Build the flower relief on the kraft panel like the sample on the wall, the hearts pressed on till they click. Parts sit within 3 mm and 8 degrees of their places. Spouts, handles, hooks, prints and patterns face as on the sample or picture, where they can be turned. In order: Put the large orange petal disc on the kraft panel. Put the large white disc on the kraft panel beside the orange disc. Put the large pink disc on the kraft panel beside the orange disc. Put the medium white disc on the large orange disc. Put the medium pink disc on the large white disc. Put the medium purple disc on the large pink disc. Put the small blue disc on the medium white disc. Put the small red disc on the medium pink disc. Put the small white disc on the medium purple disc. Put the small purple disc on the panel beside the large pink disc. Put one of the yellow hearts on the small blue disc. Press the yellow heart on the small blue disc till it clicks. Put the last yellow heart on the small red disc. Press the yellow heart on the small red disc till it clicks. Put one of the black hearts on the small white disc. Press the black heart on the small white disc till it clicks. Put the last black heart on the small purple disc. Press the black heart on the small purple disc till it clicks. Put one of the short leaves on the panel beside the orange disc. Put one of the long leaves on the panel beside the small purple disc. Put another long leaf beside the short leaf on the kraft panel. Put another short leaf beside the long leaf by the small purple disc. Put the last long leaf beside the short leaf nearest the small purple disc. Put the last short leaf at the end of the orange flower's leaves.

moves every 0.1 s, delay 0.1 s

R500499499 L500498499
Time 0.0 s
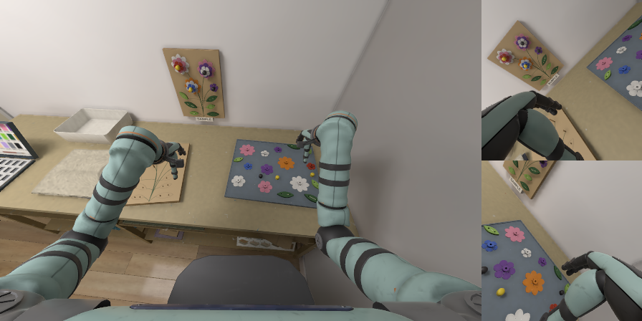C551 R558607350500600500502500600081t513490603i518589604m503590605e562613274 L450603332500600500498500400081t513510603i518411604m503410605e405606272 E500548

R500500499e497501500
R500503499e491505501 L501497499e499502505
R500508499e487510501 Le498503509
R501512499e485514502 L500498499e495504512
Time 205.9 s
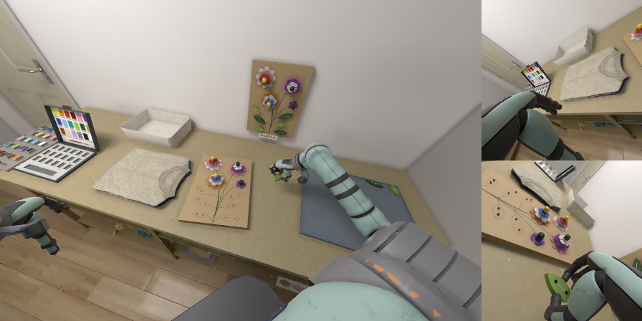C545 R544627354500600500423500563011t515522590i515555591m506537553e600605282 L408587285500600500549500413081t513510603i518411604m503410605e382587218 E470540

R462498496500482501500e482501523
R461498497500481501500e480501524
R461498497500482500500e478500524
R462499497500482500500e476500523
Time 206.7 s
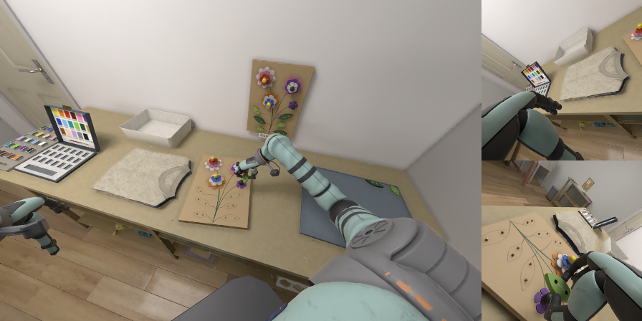C545 R510627352500600500401500511011t515522590i515555591m506537553e581605303 L409587285500600500549500413081t513510603i518411604m503410605e382587218 E470540

R462498497500481501500e466496519
R462498496500481501500e464495518
R462498496501482500500e463494516
R463498497501482500500e461492515
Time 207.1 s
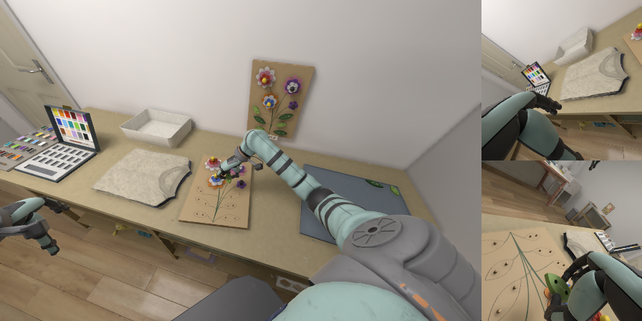C545 R492627351500600499402500482011t515522590i515555591m506537553e566603312 L409587285500600500549500413081t513510603i518411604m503410605e382587218 E470540

R463498497500482500500
R462497497500482501500
R463498497500483501500
R466500497501484500500
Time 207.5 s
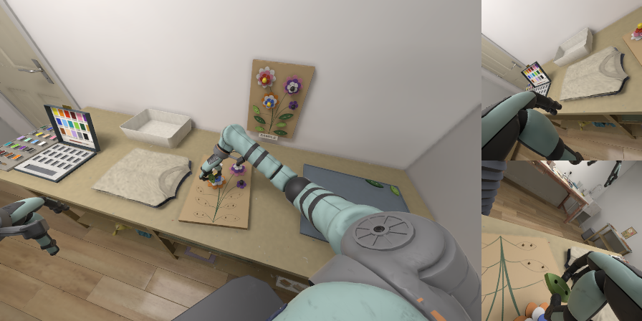C545 R475627351500600499411500455011t515522590i515555591m506537553e549598318 L409587285500600500549500413081t513510603i518411604m503410605e382587218 E470540

R475508497501488500500
R484517498500492500500
R493522499
R500525499
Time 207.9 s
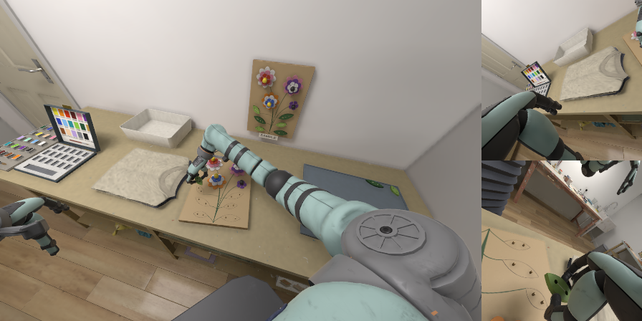C545 R464631350500600499421500439011t515522590i515555591m506537553e534594319 L409587285500600500549500413081t513510603i518411604m503410605e382587218 E470540

R502523499501500501500
R501518499t499502499m500501500
R501510499
hold
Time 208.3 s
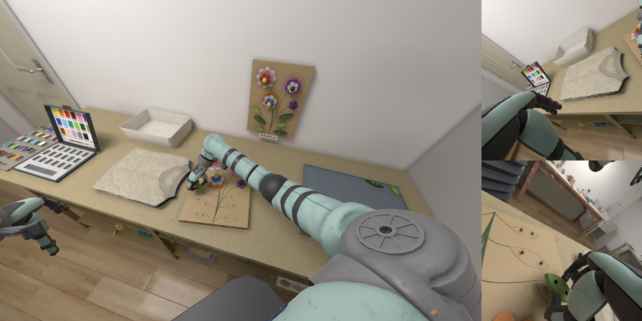C545 R463642350500600499421499438012t514522590i515555591m506537553e532596317 L409587285500600500549500413081t513510603i518411604m503410605e382587218 E470540

hold
hold
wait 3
R502498500
hold
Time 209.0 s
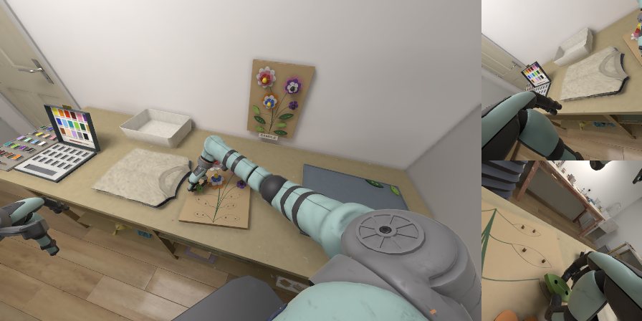C545 R463643350500600500421500438012t514522590i515555591m506538553e532597316 L409587285500600500549500413081t513510603i518411604m503410605e382587218 E470540

hold
hold
R501499499500501500500
R501500499501502500500
R501502499501502500500
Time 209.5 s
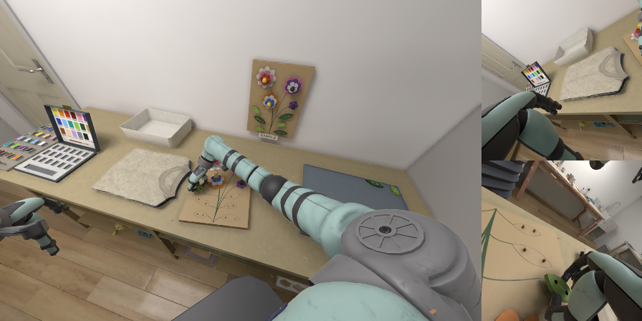C545 R463643350500600500421500439012t514522590i515555591m506538553e532597316 L409587285500600500549500413081t513510603i518411604m503410605e382587218 E470540

R501504499
R501504499
R501503499i501494497
R501502499
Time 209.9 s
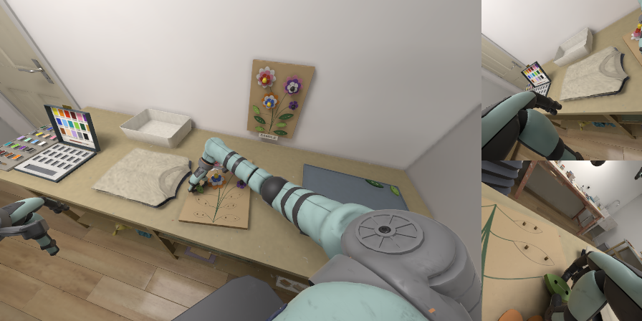C545 R463645350500600500420500440012t514522590i515556591m506538553e532597316 L409587285500600500549500413081t513510603i518411604m503410605e382587218 E470540

hold
hold
hold
Rt500501500i500497499
Rt501500500i500499500
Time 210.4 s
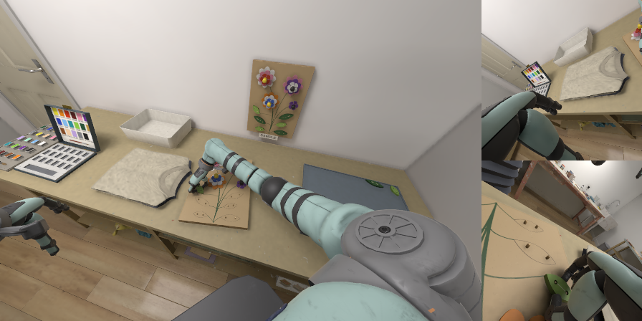C545 R463646350500600500420500440012t514522590i515555591m506538553e532598316 L409587285500600500549500413081t513510603i518411604m503410605e382587218 E470540

Rt500499500i500501500
Rt499498500i500502500
Rt499497500i500502500
Rt500497500i500503500
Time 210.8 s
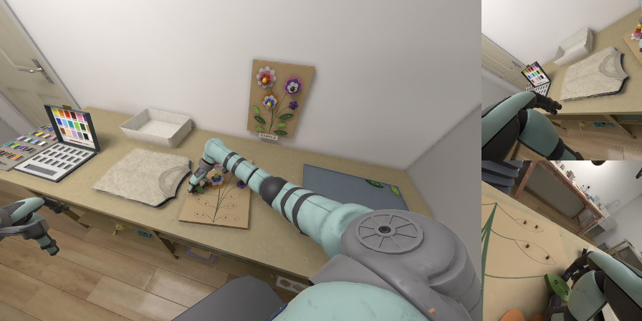C545 R463646350500600500420500440015t514521591i515557592m506538553e532598316 L409587285500600500549500413081t513510603i518411604m503410605e382587218 E470540

Rt500497500i500503500m500500501
Rm500499504
Ri499501500m500498506
Ri499501500m500499506
R501494499m500500505
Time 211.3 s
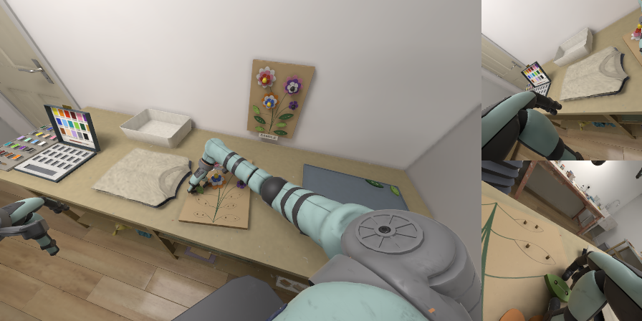C545 R463646350500600500420500440019t513517591i514560592m506537556e532598316 L409587285500600500549500413081t513510603i518411604m503410605e382587218 E470540

R501487499m500500504
R501478499
R501468499
R504464499t500497500i500504500
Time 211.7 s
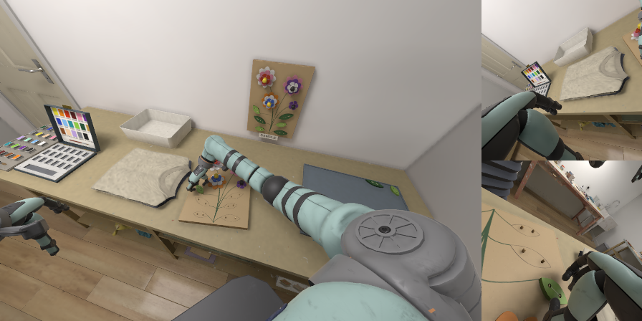C545 R464641350500600501420500440019t513517591i514561592m506536562e533597317 L409587285500600500549500413081t513510603i518411604m503410605e382587218 E470540

R510467500
R513476501
R515487501499500500500
R512495501
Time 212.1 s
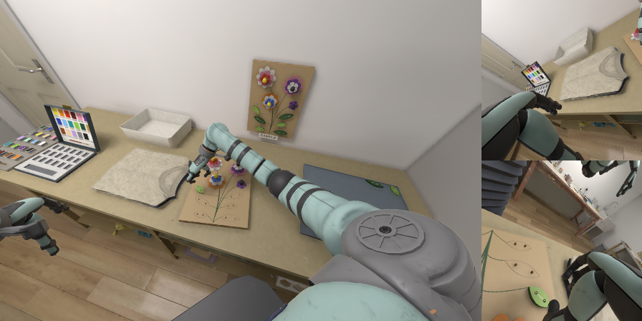C545 R467628350500600501420500440024t513514591i514565592m506536562e538594320 L409587285500600500549500413081t513510603i518411604m503410605e382587218 E470540

R506499500
hold
hold
R500498499
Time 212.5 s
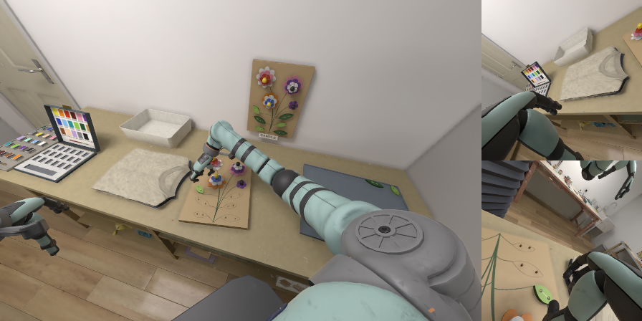C545 R470627351500600500420500440024t513514591i514565592m506536562e541594320 L409587285500600500549500413081t513510603i518411604m503410605e382587218 E470540

hold
B500501499
B502504492
B505511480
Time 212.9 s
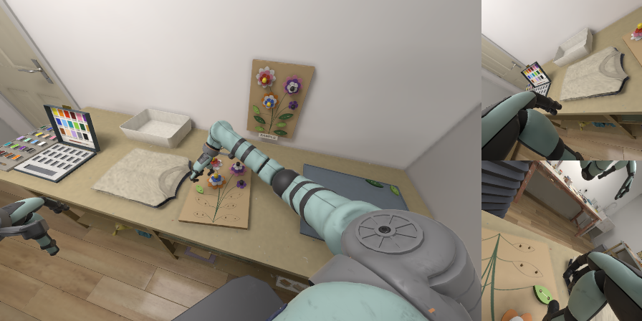C545 R469627351500600500420500440024t513514591i514565592m506536562e540594320 L409587285500600500549500413081t513510603i518411604m503410605e382587217 E470540

B509519466
B512527453
B515532442
B517536435
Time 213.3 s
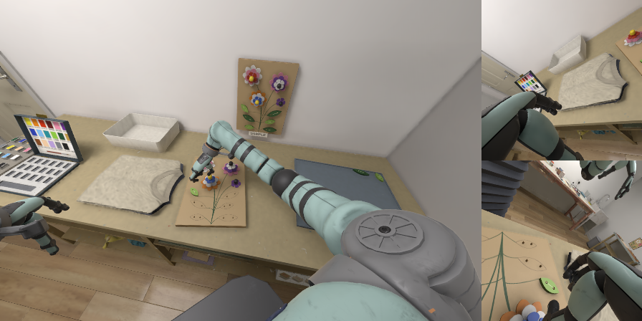C545 R469627351500600500420500440024t513514591i514565592m506536562e539594321 L408587285500600500549500413081t513510603i518411604m503410605e383587215 E470540

B519538430
B519539429
B519538431
B517535436
